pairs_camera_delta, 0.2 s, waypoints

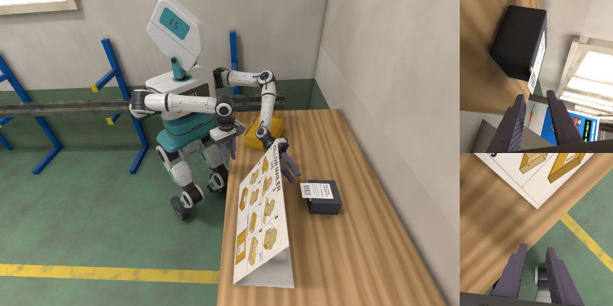R -3 23 1028, 7 75 66, -84 40 -37, 30. L 264 98 967, 41 71 -57, 31 -69 -65, 34. Base. Camera 820, -7 -75 -65

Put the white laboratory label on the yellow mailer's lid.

R: position x=+0 y=+0 z=+1 rotation rx=-0.3 ry=-0.4 rz=-0.2 | L: position x=+11 y=+27 z=-17 rotation rx=-0.4 ry=-0.5 rz=-0.6 | base forward=+0 left=+0 turn_left=+0.0
